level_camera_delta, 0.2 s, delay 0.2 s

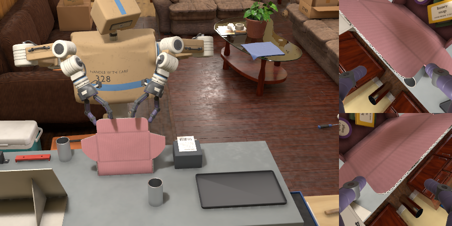R -264 856 1359, 47 82 -33, 70 -57 -43, 82, tips 0 -50 146, 0 49 147. L -107 854 1372, -42 82 -40, 61 58 54, 83, tips 0 50 146, 0 -49 147. Base. Camera 1142, 0 52 85, 100 0 0

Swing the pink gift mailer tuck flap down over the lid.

R500500500500500500501t500500500i500500500 L498499500500500500501i500499500
